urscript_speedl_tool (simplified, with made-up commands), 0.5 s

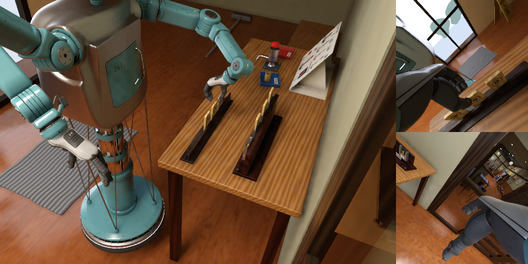R -255 663 591, 0 100 0, 92 0 -40, 96, tips 15 -12 123, 21 106 124, 4 106 125. L 113 852 1210, 0 100 0, 91 0 -41, 25, tips 15 -27 124, 24 -67 125, 7 -67 125. Base. Camera 1810, 3 65 76, 100 -4 0

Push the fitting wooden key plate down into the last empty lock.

right: speedl(in_tool([0.000, 0.000, 0.000, 0.00, 0.00, 0.00]), a=5)
right: rq_move(0)
right: set_thumb([0.000, 0.000, 0.000])
right: set_index([0.000, 0.000, 0.000])
right: set_middle([0.000, 0.000, 0.000])
left: speedl(in_tool([-0.001, -0.001, 0.070, 0.00, 0.00, 0.00]), a=5)
left: rq_move(225)
left: set_thumb([0.000, -0.013, 0.000])
left: set_index([0.000, 0.015, 0.000])
left: set_middle([-0.003, 0.015, 0.000])
set_base([0.000, 0.000, 0.000])
